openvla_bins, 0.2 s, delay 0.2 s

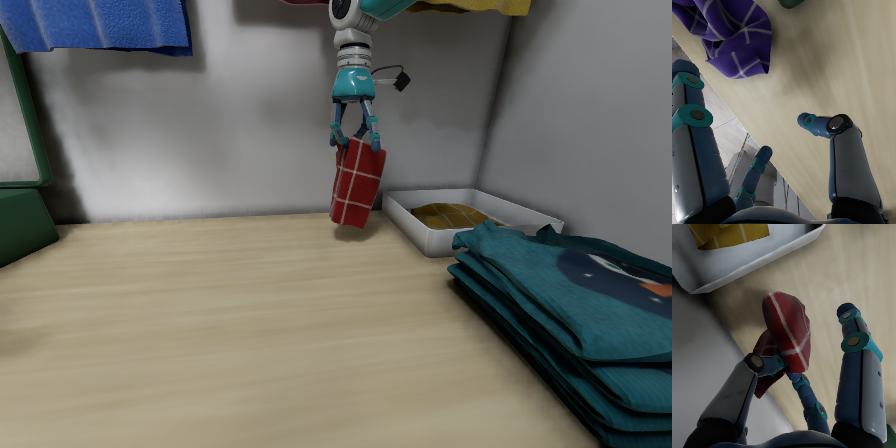R 32 -161 483, -1 93 37, -86 18 -47, 0, tips 0 -2 121, 75 0 122, 0 10 121, -75 0 122. L -418 15 131, 0 92 38, -42 -35 84, 44, tips 0 29 123, 96 0 108, 0 -28 123, -96 0 108. Base. Head -25 22. Camera 1034, 0 -93 -38

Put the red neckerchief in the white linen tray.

136 130 133 128 149 138 0 128 128 128 128 128 128 128 128 128 128 128 128 128 128 128 128 128 128 89 128 128 128 128 128 128 128 128 128 128 128 128 128 128 128 128 128
